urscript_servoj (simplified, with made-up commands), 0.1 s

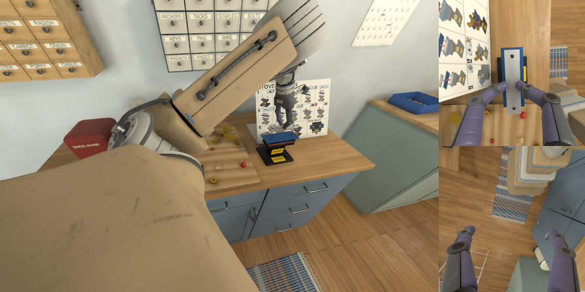R joints 134 27 -94 120 -83 41 95, 295 -182 255, 0 0 -100, 0 100 0, 126, tips 0 -74 146, 0 74 147. L joints 122 -1 120 73 70 23 -83, 507 427 181, 25 -7 -97, -21 -98 1, 11, tips 0 15 145, 0 -13 146. Torso joints 540. Base. Head 65 42. Camera 55 77 521, 31 67 -67, 91 -42 0
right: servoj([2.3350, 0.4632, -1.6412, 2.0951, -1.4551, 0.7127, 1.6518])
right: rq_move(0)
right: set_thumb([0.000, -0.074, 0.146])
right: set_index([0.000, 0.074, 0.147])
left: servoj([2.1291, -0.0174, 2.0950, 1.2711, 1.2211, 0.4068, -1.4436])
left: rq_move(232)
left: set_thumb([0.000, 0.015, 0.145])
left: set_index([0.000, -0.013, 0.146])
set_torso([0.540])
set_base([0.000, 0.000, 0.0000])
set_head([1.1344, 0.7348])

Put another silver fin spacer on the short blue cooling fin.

left: servoj([2.1255, -0.0279, 2.0903, 1.2813, 1.2180, 0.3969, -1.4556])
left: rq_move(255)
left: set_thumb([0.000, 0.001, 0.139])
left: set_index([0.000, 0.008, 0.136])
set_base([0.000, 0.000, -0.0003])
